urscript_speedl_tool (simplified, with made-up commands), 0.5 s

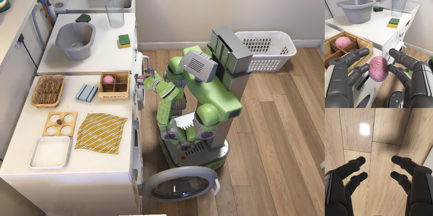R 56 1705 1442, -1 100 3, -98 0 -20, 50, tips 18 -33 146, 18 33 147, -18 33 147, -18 -33 146. L -100 965 947, -52 38 76, 83 1 56, 37, tips 18 27 147, 18 -27 147, -18 -26 146, -18 27 146. Base. Camera 1914, 0 79 61, 100 0 0

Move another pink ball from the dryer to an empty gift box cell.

right: speedl(in_tool([0.000, 0.000, 0.000, 0.00, 0.00, 0.00]), a=5)
right: rq_move(153)
right: set_thumb([0.000, 0.000, 0.000])
right: set_index([0.000, 0.000, 0.000])
right: set_middle([0.000, 0.000, 0.000])
right: set_ring([0.000, 0.000, 0.000])
left: speedl(in_tool([0.084, -0.196, 0.066, 0.15, -0.42, 0.03]), a=5)
left: rq_move(179)
left: set_thumb([0.000, 0.000, 0.000])
left: set_index([0.000, 0.000, 0.000])
left: set_middle([0.000, -0.002, 0.001])
left: set_ring([0.000, 0.001, 0.002])
set_base([0.000, 0.000, 0.000])
